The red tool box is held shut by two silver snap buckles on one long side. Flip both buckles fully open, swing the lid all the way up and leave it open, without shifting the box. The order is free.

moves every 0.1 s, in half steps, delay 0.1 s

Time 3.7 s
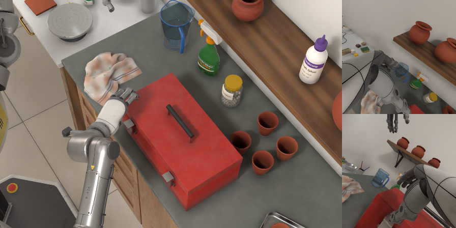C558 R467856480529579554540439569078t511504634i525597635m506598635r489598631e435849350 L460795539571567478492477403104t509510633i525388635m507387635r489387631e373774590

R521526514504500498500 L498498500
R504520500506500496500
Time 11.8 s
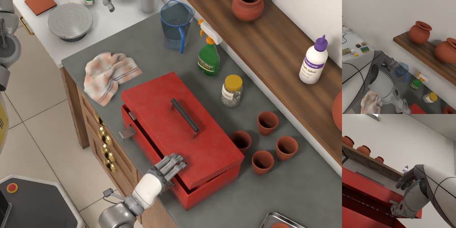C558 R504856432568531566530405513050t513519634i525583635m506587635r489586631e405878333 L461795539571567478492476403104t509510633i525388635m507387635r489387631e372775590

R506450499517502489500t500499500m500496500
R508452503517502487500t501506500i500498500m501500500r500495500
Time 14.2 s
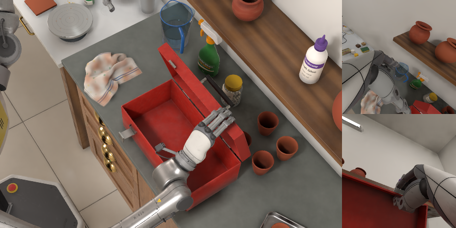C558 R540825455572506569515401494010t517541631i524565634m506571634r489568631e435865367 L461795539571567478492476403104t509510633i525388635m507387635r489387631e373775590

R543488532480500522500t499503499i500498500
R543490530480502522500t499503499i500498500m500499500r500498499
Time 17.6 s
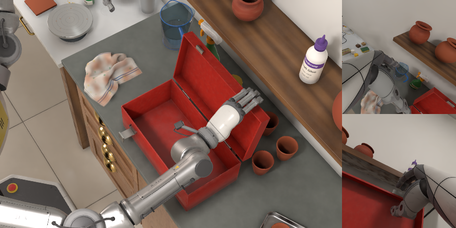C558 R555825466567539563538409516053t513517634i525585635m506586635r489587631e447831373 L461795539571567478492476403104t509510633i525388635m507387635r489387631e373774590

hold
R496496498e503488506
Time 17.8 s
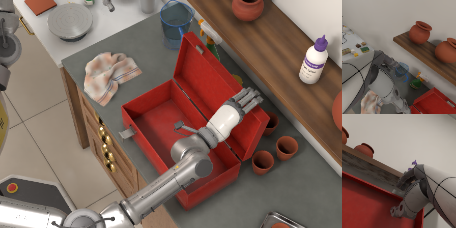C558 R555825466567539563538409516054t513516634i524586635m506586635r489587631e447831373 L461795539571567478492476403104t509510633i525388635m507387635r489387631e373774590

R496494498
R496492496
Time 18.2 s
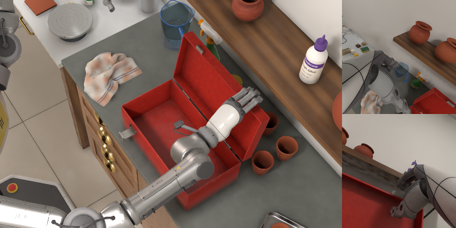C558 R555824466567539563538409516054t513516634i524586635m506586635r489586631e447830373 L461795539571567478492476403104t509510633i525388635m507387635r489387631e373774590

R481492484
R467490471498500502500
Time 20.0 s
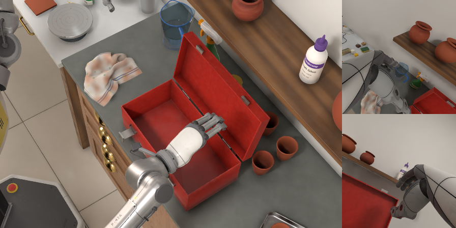C558 R527818439560557556551419528054t513516634i524586635m506586635r489586631e432822336 L461795539571567478492476403104t509510633i525388635m507387635r489387631e372774590

hold
hold
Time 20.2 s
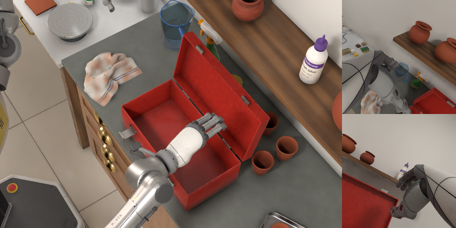C558 R527818439560558556551419528054t513516634i524586635m506586635r489586631e432822336 L461795539571567478492476403104t509510633i525388635m507387635r489387631e372774590

hold
hold
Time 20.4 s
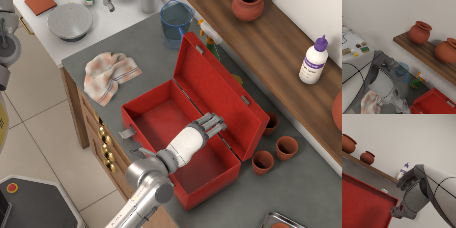C558 R527818439560558556551419528054t513516634i524586635m506586635r489586631e432822336 L461795539571567478492476403104t509510633i525388635m507387635r489387631e372774590

hold
hold
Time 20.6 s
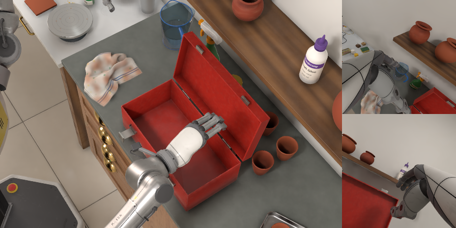C558 R527818439560557556551419528054t513516634i524586635m506586635r489586631e432822336 L461795539571567478492476403104t509510633i525388635m507387635r489387631e372774590

done
